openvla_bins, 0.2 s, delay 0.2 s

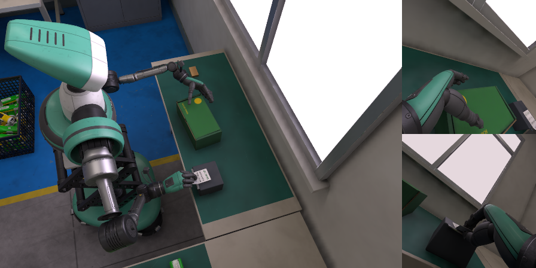R -33 190 1328, 79 7 61, 53 -58 -62, 0, tips 15 35 125, 23 48 125, 6 51 124, -10 40 65, -21 40 59. L -2 -164 1513, 19 97 -14, -95 15 -29, 96, tips 15 12 123, 21 -106 124, 4 -107 125, -13 -107 122, -28 -104 102. Base. Camera 1323, 4 -52 -85

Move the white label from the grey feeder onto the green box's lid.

134 111 130 127 130 133 0 129 129 127 127 126 127 128 127 128 128 128 127 128 128 127 136 129 123 142 138 125 255 128 128 128 128 128 128 128 128 128 128 128 128 128 128 128 128 128 128
